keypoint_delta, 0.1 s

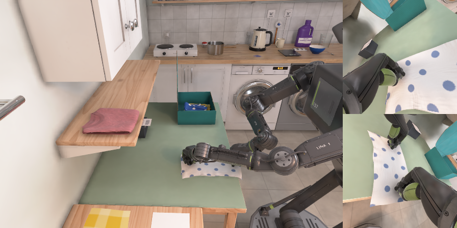R 287 790 838, -6 100 5, -81 -8 59, 0, tips 13 48 121, 21 49 125, 2 47 124, -13 47 122, -27 49 109. L 91 790 857, -4 99 14, 28 15 -95, 0, tips 13 -50 121, 21 -50 125, 2 -48 124, -12 -47 121, -27 -49 109. Base. Camera 1625, -1 51 86, 100 3 0

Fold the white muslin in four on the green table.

R501503500501500501501500501t508529482i498479490m503491495r500500500l500500500 L500501500501501495499500504t508472482i498520490m503509496l500500500 B500500500
